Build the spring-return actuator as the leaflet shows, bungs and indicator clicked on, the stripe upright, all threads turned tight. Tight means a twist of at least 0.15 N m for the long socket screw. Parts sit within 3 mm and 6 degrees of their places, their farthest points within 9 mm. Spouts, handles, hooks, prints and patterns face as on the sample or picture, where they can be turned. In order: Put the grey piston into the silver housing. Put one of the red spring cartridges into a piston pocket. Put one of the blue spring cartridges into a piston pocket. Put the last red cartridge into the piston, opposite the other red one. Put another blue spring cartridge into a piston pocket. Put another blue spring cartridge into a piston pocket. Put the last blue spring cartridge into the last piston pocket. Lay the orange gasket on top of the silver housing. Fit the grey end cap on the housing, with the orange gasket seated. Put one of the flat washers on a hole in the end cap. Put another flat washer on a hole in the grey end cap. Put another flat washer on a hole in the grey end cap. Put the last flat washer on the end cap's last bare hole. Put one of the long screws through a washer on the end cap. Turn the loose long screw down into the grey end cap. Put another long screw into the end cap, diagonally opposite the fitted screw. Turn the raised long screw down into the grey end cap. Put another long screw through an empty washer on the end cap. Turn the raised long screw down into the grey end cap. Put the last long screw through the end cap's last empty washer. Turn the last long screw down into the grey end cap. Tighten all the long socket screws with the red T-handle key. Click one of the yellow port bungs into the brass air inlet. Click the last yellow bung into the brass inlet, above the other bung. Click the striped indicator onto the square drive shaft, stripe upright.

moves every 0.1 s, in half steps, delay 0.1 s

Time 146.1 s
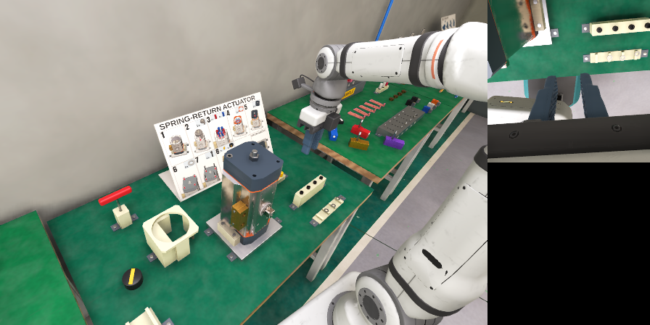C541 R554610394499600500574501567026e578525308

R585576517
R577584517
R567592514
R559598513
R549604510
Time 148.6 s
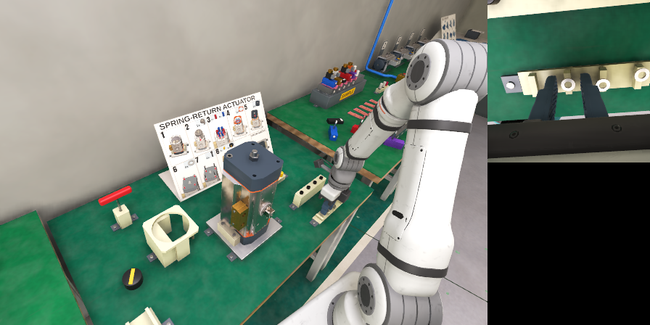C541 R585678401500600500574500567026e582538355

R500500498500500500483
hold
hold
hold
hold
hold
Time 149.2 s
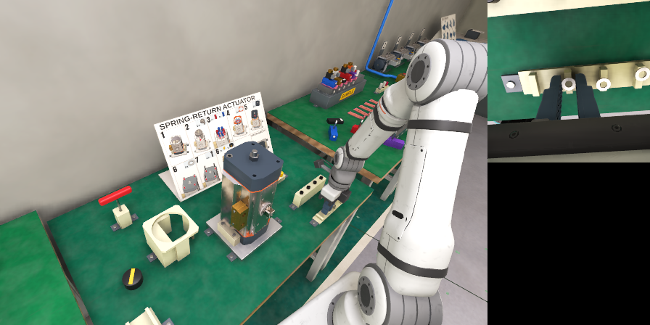C541 R585678400500600500574500567015e582538355

R500492500
R500478500
R500454500
R498428500
R494406497
R489392495
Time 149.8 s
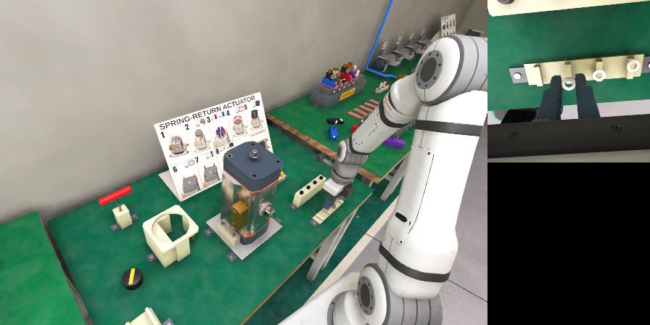C541 R585672400500600500574500567015e582534347

R481388490
R475388487
R466392484
R460396481
R450402476
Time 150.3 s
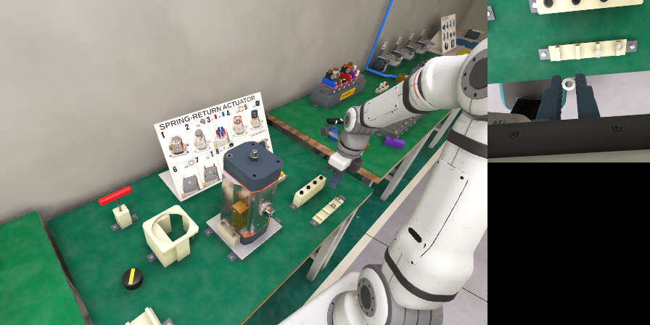C541 R580642398500600501574499567015e579527323

R443406473
R433414468
R425420466
R418430461
R414438460
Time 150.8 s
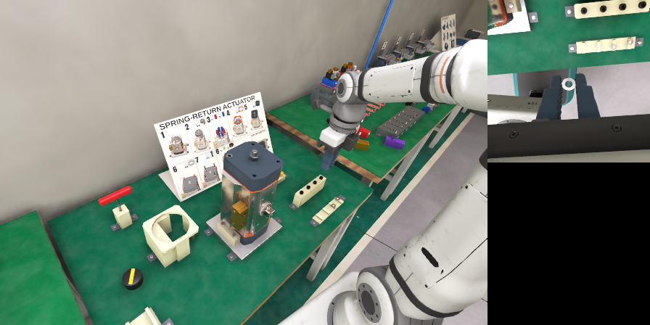C541 R565618390500600501574499567015e579525305

R408446458
R406452457
R402458455
R400462455
R398466454
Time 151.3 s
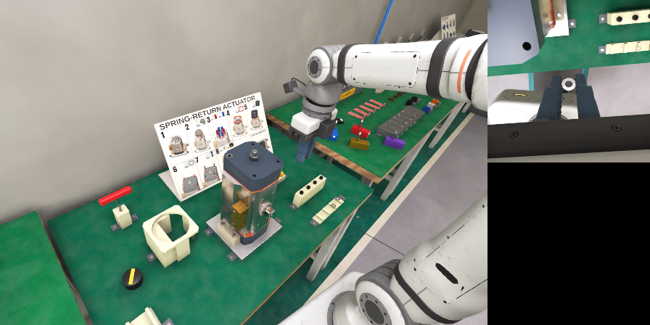C541 R542604379500600501574499567015e583525298

R398474454
R404488457
R417506465
R440522475
R465530486
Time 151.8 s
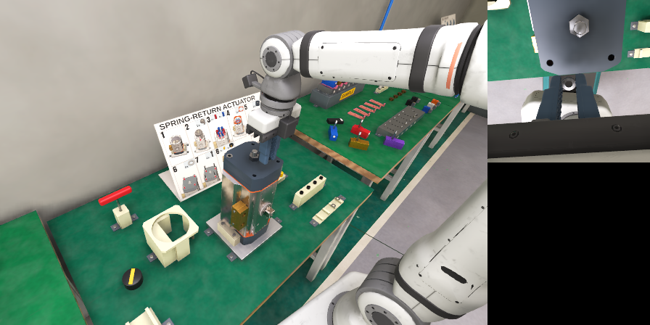C541 R518599368500600501574499567015e582525303

R487524494
hold
R500504500
hold
hold
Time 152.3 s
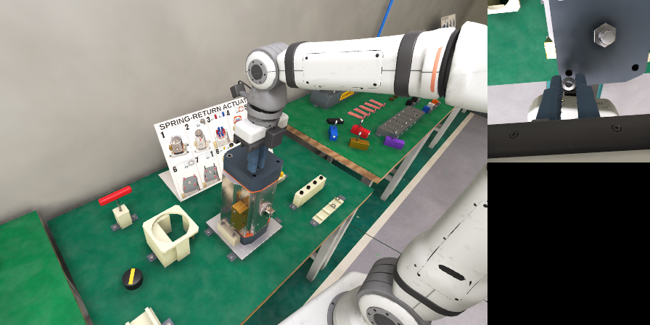C541 R513603367500600500574500567015e580525304

R500508500
R500518500
R500524500
R500522502
R502518500
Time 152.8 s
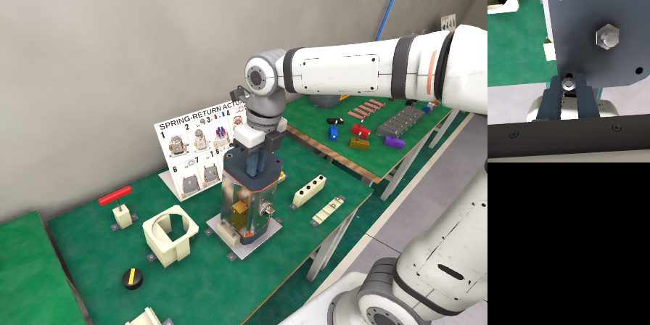C541 R513607367500600500574500567015e579525305

R500514500
R500508500
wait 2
R500502500
R500500500500500500510
R500500500500500500507
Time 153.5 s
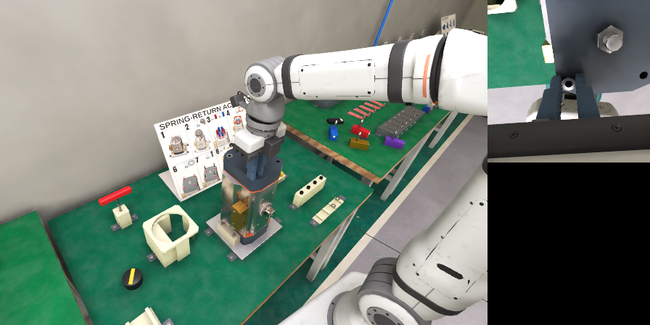C541 R513609367500600500574500567015e579525305

hold
hold
R500498500
R500486500
R502472500
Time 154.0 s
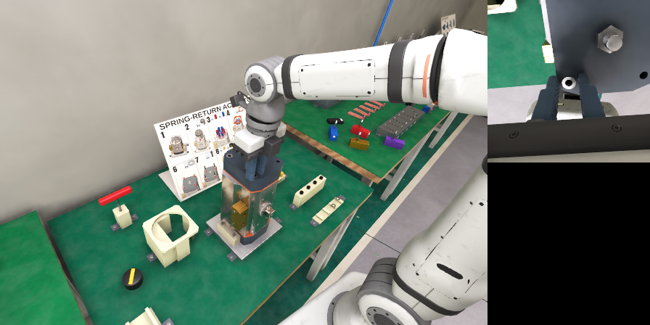C541 R513609367500600500574500567022e579525305

R516456498
R533452496500500500504
R561478493
R582514491
R593546498
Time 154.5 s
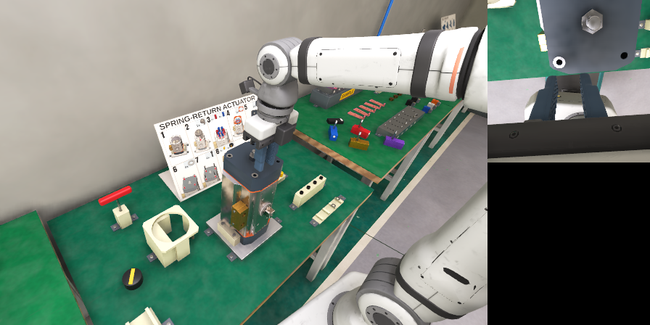C541 R520601366499600500574500567026e584525300

R589562510
R584570523
R579574533
R576574539
R576576543
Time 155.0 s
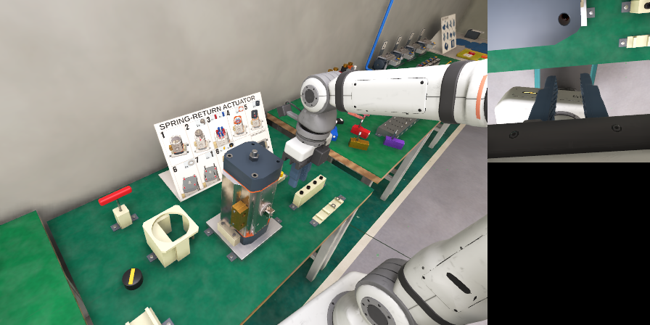C541 R542616369499600500574501567026e586526293

R573574546
R573574548
R571574550
R571576552
R568576554
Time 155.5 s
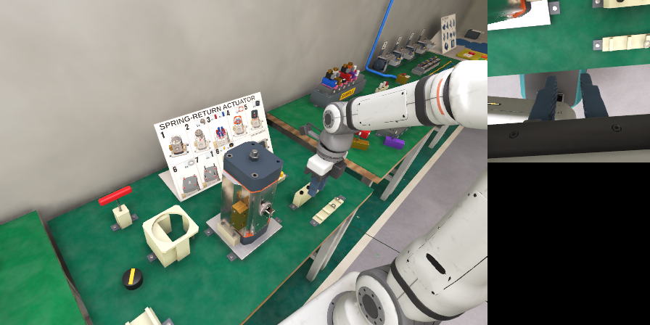C541 R561635380499600500574501567026e579525305

R568576554
R568574556
R568574556
R568574558
R566574556
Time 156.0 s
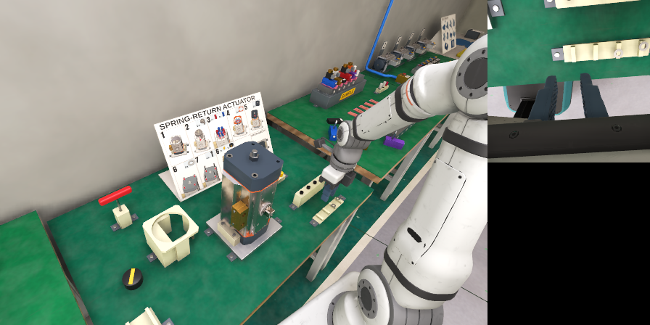C541 R578654394499600500574501567026e579528329

R559566551
R547556544
R535538532
R522526521
R511512509
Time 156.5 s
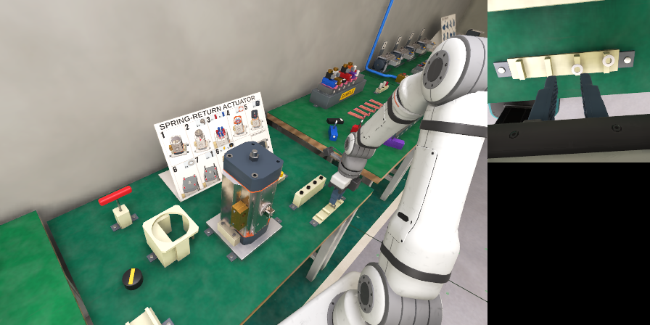C541 R592669405500600500574500567026e585536350

R504504504
hold
hold
R500508500
R500516500
